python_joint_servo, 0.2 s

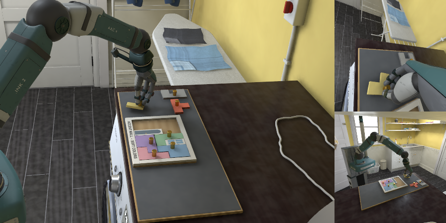R joints -18 41 79 43 1, 637 201 1089, -34 -9 -94, 90 27 -35, 7, tips 15 37 124, 24 59 126, 6 58 125. Torso joints 759. Base. Camera -24 -808 1809, 52 67 -53, 81 -58 5
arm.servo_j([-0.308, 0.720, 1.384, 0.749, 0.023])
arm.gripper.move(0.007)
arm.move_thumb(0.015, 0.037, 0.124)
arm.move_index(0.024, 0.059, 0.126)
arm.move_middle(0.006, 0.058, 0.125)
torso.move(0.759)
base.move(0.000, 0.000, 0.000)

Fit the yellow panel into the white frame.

arm.servo_j([-0.296, 0.698, 1.362, 0.829, 0.164])
arm.gripper.move(0.000)
arm.move_thumb(0.016, 0.041, 0.122)
arm.move_index(0.023, 0.056, 0.125)
arm.move_middle(0.006, 0.056, 0.124)
